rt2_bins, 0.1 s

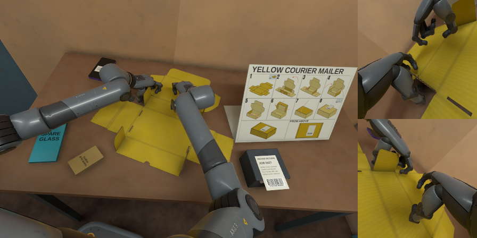R 690 -130 33, 18 11 -98, 84 50 21, 29, tips 17 15 108, 27 78 109, 6 44 75, -13 40 67. L 691 2 9, 18 -12 -98, -82 54 -21, 29, tips 17 -15 108, 27 -78 109, 6 -44 75, -13 -40 66. Base. Camera 128 -215 654, 60 8 -80, 27 -96 11

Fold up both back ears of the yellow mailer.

0 126 118 140 126 128 121 177 128 128 128 128 128 128 128 128 128 128 128 128 128 128 128 128 128 128 178 128 128 128 128 128 128 128 128 128 128 128 128 128 128 128
